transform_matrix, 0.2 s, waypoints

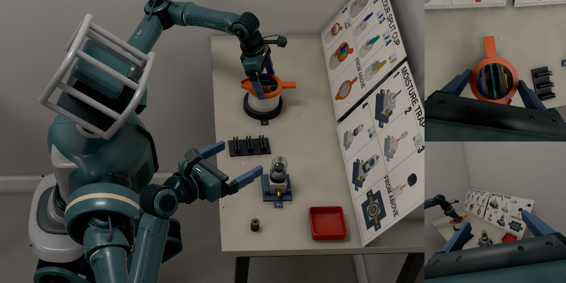R 352 -196 1219, 80 59 -12, 61 -77 20, 110. L 481 324 948, 32 -13 -94, -35 -94 1, 100. Base. Camera 248 -1083 2274, 4 66 -75, 100 -4 1
right matrix: -0.028 0.606 0.795 0.352 0.235 -0.769 0.594 -0.196 0.972 0.203 -0.121 1.219; gripper: 0.110
left matrix: 0.878 -0.352 0.325 0.481 -0.328 -0.936 -0.127 0.324 0.349 0.005 -0.937 0.948; gripper: 0.100
base: 0.000 0.000 0.000

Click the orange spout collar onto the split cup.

left matrix: 0.887 -0.352 0.299 0.482 -0.332 -0.936 -0.117 0.324 0.321 0.005 -0.947 0.945; gripper: 0.090
